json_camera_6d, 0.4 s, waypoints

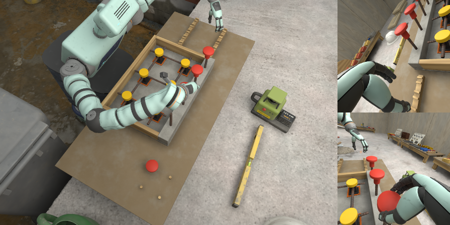R 66 -102 979, -18 -8 98, 96 -25 16, 44, tips 12 11 105, 18 67 105, 3 68 105. L 223 -432 1200, 0 47 88, -45 -79 42, 54, tips 13 -6 104, 17 -73 105, 4 -73 105. Base. Camera 1217, 0 -47 -88
{"right": {"position": [0.066, -0.102, 0.979], "rotation": [-0.228, -0.966, -0.118, 0.956, -0.245, 0.161], "gripper": 0.044, "thumb": [0.012, 0.011, 0.105], "index": [0.018, 0.067, 0.105], "middle": [0.003, 0.068, 0.105]}, "left": {"position": [0.223, -0.432, 1.200], "rotation": [-0.893, 0.395, -0.216, -0.450, -0.788, 0.420], "gripper": 0.054, "thumb": [0.013, -0.006, 0.104], "index": [0.017, -0.073, 0.105], "middle": [0.004, -0.073, 0.105]}, "base": [0.000, 0.000, 0.000]}

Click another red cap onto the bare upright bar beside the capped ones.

{"right": {"position": [0.066, -0.097, 0.988], "rotation": [-0.228, -0.967, -0.118, 0.956, -0.245, 0.161], "gripper": 0.029, "thumb": [0.014, 0.032, 0.101], "index": [0.017, 0.053, 0.103], "middle": [0.003, 0.061, 0.103]}, "left": {"position": [0.223, -0.432, 1.200], "rotation": [-0.893, 0.395, -0.215, -0.450, -0.788, 0.420], "gripper": 0.054, "thumb": [0.013, -0.006, 0.104], "index": [0.017, -0.072, 0.105], "middle": [0.004, -0.073, 0.105]}, "base": [0.000, 0.000, 0.000]}
